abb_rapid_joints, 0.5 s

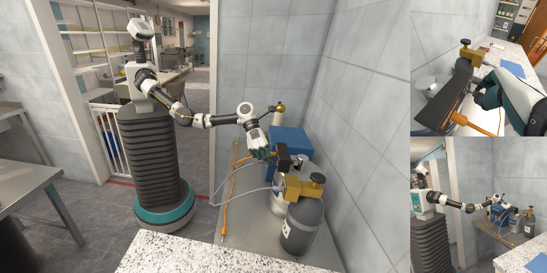R joints 47 44 48 -15 -73 95, 480 -761 272, 38 -30 -88, -39 -91 14, 2, tips 9 35 124, 16 59 126, 7 45 63, -10 43 56, -22 41 51. Torso joints 392. Base. Camera 102 -1275 711, 19 85 -49, 97 -23 -1
MoveAbsJ [47.4,43.8,48.3,-14.6,-73.3,94.6], vmax, fine, tool0;
g_MoveTo 2.4;
Set_thumb [9.3,34.6,123.9];
Set_index [15.6,59.2,125.7];
Set_middle [6.7,44.7,63.0];
Set_ring [-9.9,43.4,55.6];
Set_little [-21.8,41.3,51.0];
Set_torso [391.7];
Set_base [0.0,0.0,0.0];

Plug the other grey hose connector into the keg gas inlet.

MoveAbsJ [43.4,45.3,53.4,-11.5,-74.8,95.1], vmax, fine, tool0;
g_MoveTo 12.9;
Set_thumb [11.4,26.2,123.3];
Set_index [15.3,67.0,125.1];
Set_middle [6.7,44.7,65.0];
Set_ring [-9.9,42.4,57.6];
Set_little [-21.8,40.3,52.0];
Set_base [0.4,-0.2,0.1];
